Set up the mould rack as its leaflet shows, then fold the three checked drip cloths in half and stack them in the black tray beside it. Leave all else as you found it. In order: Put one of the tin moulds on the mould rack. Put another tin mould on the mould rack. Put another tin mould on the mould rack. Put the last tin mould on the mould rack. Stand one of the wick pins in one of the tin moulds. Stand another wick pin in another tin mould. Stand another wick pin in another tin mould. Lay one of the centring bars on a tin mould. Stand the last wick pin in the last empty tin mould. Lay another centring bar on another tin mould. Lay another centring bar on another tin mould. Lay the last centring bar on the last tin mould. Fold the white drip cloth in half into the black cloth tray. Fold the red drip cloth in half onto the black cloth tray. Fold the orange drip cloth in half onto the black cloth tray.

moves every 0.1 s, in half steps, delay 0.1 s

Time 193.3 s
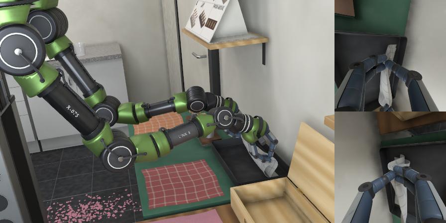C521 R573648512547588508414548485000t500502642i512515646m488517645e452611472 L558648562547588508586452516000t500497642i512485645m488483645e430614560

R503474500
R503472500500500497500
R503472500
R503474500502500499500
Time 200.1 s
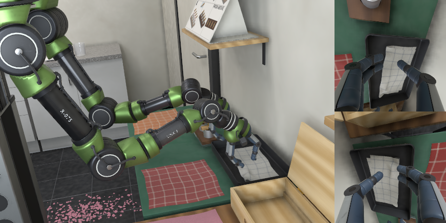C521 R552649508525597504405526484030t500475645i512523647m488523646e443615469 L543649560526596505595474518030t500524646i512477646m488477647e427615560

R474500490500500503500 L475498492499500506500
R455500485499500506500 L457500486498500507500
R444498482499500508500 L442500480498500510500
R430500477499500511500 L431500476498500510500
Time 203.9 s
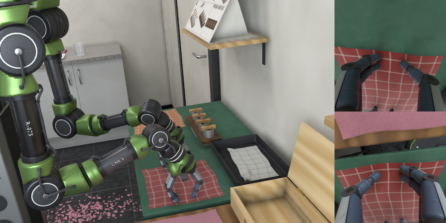C521 R498667490500600500401500484042t500470645i512528646m488529646e403623451 L491667542500600500599500517042t500530646i512471646m488471647e391623562

R500504500 L500504500
Ri500501501m500500501
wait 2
Rt500505500i500496500m500495500 Lt500495500i500505500m500505500
Ri500495500
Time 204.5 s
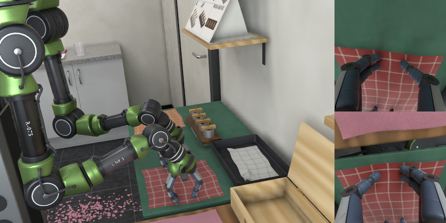C521 R498667490499600500401499484042t500470645i512529646m488529647e404623452 L491667542500600500599500517042t500530645i512471646m488471647e392623562

hold
Rt500505500i500495500m500495500 Lt500495500i500505500m500506500
Rt500505500m500495500 Lt500495500i500505500
Ri500499500m500499500 Lt500494500i500505500
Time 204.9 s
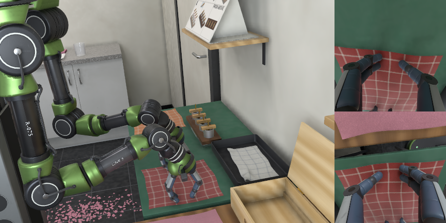C521 R498667490499600500401499484034t500476645i512527647m488528647e404623452 L491667541500600500599500517036t500527646i512475647m488472647e392623562

Rt500505500 Lt500494499i500505500m500501499
Rt500505500 Lt500494499i500505500
Lt500494499i500505500
Rt500505500i500499500m500499500 Lt500499500i500505500
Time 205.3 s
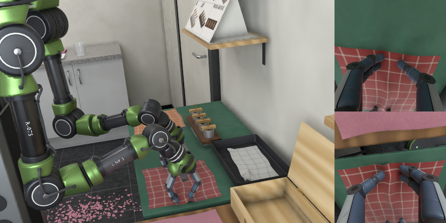C521 R498667490499600500401499484030t500481645i512528647m488529647e404623452 L491667542500600500599500517030t500523646i512479647m488473647e392623562

Rt500505500 Lt500498499i500503499m500502500
Rt500505500 Lt500495498i500505498m500505499
Rt500505500 Lt500491497i500507497m500508498
Rt500505500i500499500 Li500507498
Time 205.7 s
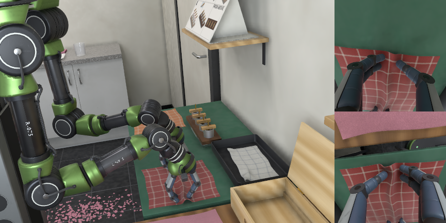C521 R498667490499600500401499484025t500487645i512528646m488529647e404623452 L491667541499600500598501517024t500520644i512481646m488475646e392623562

Rt500505500i500499500m500499500
Rt500505500i500499500 Li500504500m500503500
Rt500505500i500499500m500499500 Lt500498500i500503500
Rt500506500i500499500m500499500 Lt500498500
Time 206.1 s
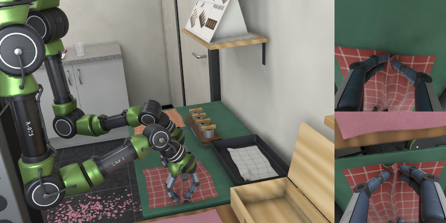C521 R498667490500600500401500484021t500492646i512529647m488530647e404623452 L491667542499600500599501517011t500513643i512487645m488481645e392623562

Rt500506500 Lt500498500i500503500m500502500
Rt500506499 Lt500498500m500502500
Rt500505497i500497499m500496499 Lt500498500i500503500m500503500
Rt500508496i500494499m500493499 Lt500498500
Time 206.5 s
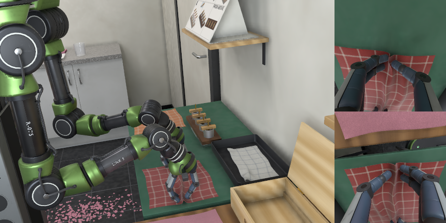C521 R499667490500600500401500484016t500496646i512529646m488529647e404623452 L491667542499600500598501517008t500511643i512488645m488483645e392623562

Rt500508496i500492499m500492499 Lt500498500i500504499m500502500
Rm500493499 Lt500498500i500504499m500502500
Lt500498500i500504499m500502500
Rt500502499i500495499m500494499 Lm500502500
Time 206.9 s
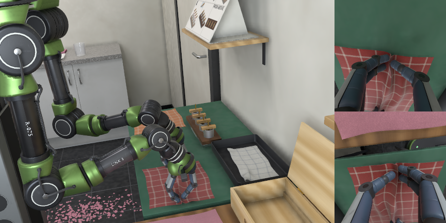C521 R498667490499600500401499484005t500503642i512525646m488525646e404623451 L491667541499600500599501517004t500509643i512490645m488485645e392623562

Rt500502499 Lt500498500i500504500m500502500
Li500504499
Rt500502499i500494499 Lt500498499m500502499
Rm500498500 Lt500497499i500505498m500503499
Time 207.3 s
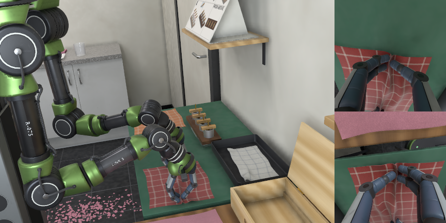C521 R498667490499600500401499484002t500503642i512525646m488521645e404623452 L491667541499600500599501517002t500508643i512491645m488487645e392623562

Li500505499
Lt500500501i500502499m500500501
L498498501t500507502i500495501m500495502
L497496500t500514502i500489501m500492502
L497492500500500497500t500514502i500487501m500491501
L494490499t500513502i500490501m500493501
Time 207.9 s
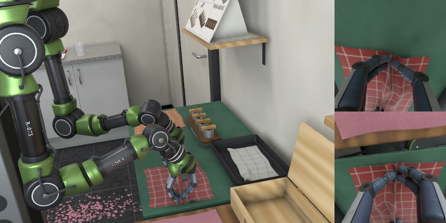C521 R498667490499600500401499484002t500504642i512525646m488520646e404623452 L491667542500600500599500517013t500515644i512486646m488484646e391623562

L493492498t500506501
L490494498t500502500m500499500
L487496497
L489498499t500499500
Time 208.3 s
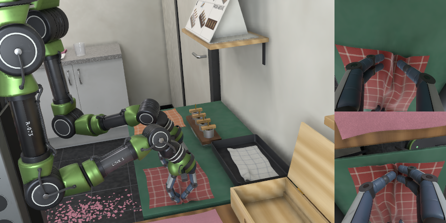C521 R498667490499600500401499484002t500504642i512525646m488520646e404623452 L490666541501600500598499517027t500523646i512479646m488479646e390623562

L489498499
hold
hold
hold
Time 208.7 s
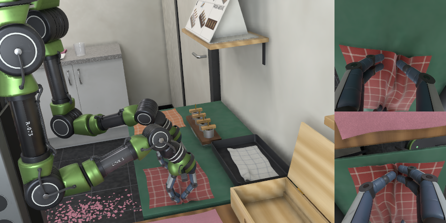C521 R498667490499600500401499484002t500504642i512525646m488520646e404623452 L488666541501600500599499517027t500522646i512479646m488479646e389623563

hold
L499502498
L497504500
L497506500
L497508500
L497508500498500501500
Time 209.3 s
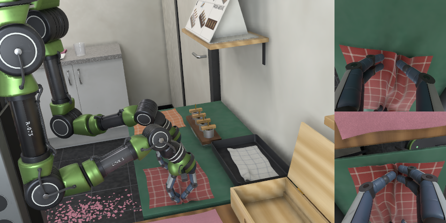C521 R498667490499600500401499484002t500504642i512525646m488520646e404623452 L488666541501600500599499517027t500522646i512479646m488479646e389623563

L496506498
L496504498
hold
hold
Lt500495500i500504500m500504500
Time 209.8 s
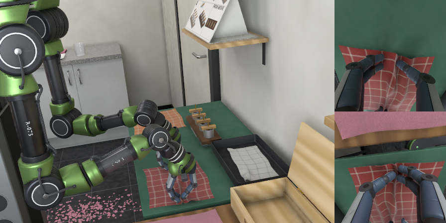C521 R498667490499600500401499484002t500504642i512525646m488520646e404623452 L488667541501600500598499517027t500523646i512479646m488479646e388623563

hold
Lt500494500i500504500m500504500
Lt500500499i500505500m500504500
Lm500504500
Li500505500m500504500
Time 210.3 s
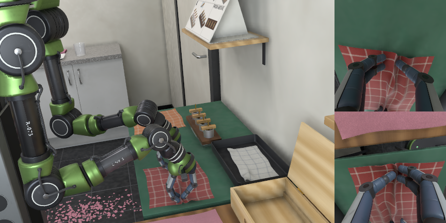C521 R498667490499600500401499484002t500504642i512525646m488520646e404623452 L488667541501600500598499517021t500522646i512483647m488484646e388623563

L497504500i500505500m500504500
Lm500504500
Lt500501500i500502500m500504500
Li500500499m500504500
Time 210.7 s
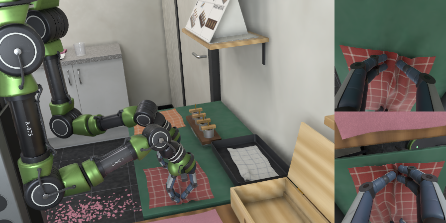C521 R498667490499600500401499484002t500504642i512525646m488520646e404623452 L487667541500600500598500517019t500523645i512485647m488489646e388623563

Lm500505500
hold
Li500499500m500505500
Lm500501499
Lt500497499i500502499m500503498
Lt500493498i500505499m500506497
